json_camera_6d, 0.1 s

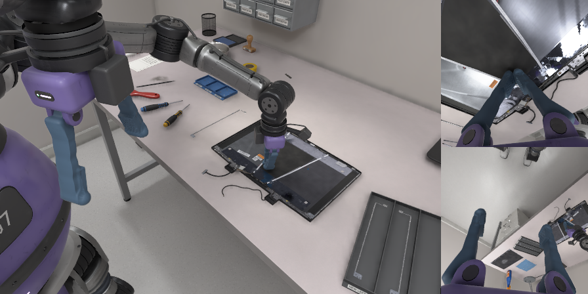R -128 11 352, 1 76 65, 34 -61 71, 100. L 134 45 860, 1 76 65, 8 65 -76, 0. Camera 613, -1 -76 -65
{"right": {"position": [-0.128, 0.011, 0.352], "rotation": [-0.939, -0.214, 0.269, 0.343, -0.614, 0.711], "gripper": 0.100}, "left": {"position": [0.134, 0.045, 0.860], "rotation": [0.996, -0.065, 0.053, 0.083, 0.650, -0.755], "gripper": 0.000}}

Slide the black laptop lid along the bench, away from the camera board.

{"right": {"position": [-0.128, 0.010, 0.352], "rotation": [-0.939, -0.214, 0.269, 0.343, -0.614, 0.711], "gripper": 0.100}, "left": {"position": [0.135, 0.050, 0.864], "rotation": [0.996, -0.067, 0.052, 0.083, 0.651, -0.755], "gripper": 0.000}}
